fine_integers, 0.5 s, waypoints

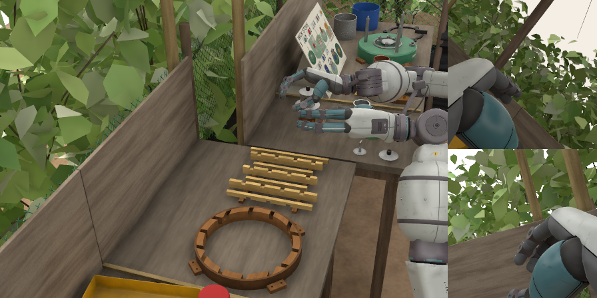R 766 -214 292, 73 50 -46, 68 -56 48, 36, tips 22 30 153, 34 86 154, 9 87 154. L 694 151 454, 81 -55 -19, -58 -76 -29, 119, tips 21 13 152, 30 -130 154, 6 -130 154. Camera 769 1303 1123, 12 -82 -55, -99 -11 -5
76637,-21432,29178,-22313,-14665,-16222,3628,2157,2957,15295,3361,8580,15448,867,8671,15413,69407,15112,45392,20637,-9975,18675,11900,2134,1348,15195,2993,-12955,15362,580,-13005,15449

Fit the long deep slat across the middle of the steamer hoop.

79325,-14979,22300,-18144,-21995,-12623,3863,2157,2857,15295,3357,8721,15465,867,8771,15413,69392,15106,45355,20629,-9979,18671,11900,2133,1348,15195,2993,-12955,15362,580,-13005,15449
